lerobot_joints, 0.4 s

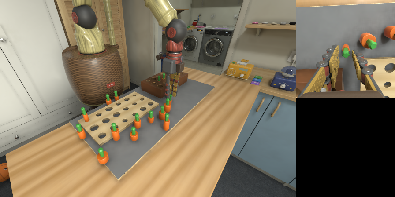R joints -11 9 68 60 0 43 8, 600 110 76, 0 0 -100, 5 -100 0, 29. Torso joints 265. Camera 933 -354 419, -61 57 -55, 69 72 -2
{"j1.pos": -10.8, "j2.pos": 8.9, "j3.pos": 67.9, "j4.pos": 59.7, "j5.pos": 0.1, "j6.pos": 43.5, "j7.pos": 7.7, "grip.pos": 22, "t1.pos": 265.2}

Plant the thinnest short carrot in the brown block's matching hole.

{"j1.pos": -10.8, "j2.pos": 8.9, "j3.pos": 68.3, "j4.pos": 59.9, "j5.pos": 0.1, "j6.pos": 42.4, "j7.pos": 7.6, "grip.pos": 0, "t1.pos": 265.2}
